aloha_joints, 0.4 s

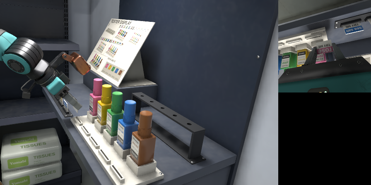R joints 3 -20 133 34 32 -49, 562 43 873, 62 27 -74, -39 92 1, 49. Camera 650 -708 1165, 17 94 -31, 98 -15 9
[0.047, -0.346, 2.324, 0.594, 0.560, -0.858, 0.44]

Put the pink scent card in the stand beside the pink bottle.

[0.118, -0.305, 2.325, 0.670, 0.560, -0.988, 0.35]
